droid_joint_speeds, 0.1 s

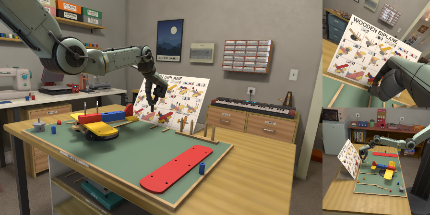R joints 57 40 61 -1 -61 15, 522 -631 137, 14 3 -99, 36 -93 3, 2, tips 19 40 149, 22 68 150, 8 54 76, -13 52 67. Torso joints 755. Base. Camera -401 -254 332, 89 -41 -22, -41 -91 5

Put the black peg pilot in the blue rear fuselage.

[0.13, -0.22, 0.72, 0.66, -0.54, -0.97, 1.00, 0.000, 0.000, 0.000, 0.000, 0.000, 0.000, 0.000, 0.000, 0.000, 0.000, 0.000, 0.000, 0.000, 0.000, 0.000, 0.00]
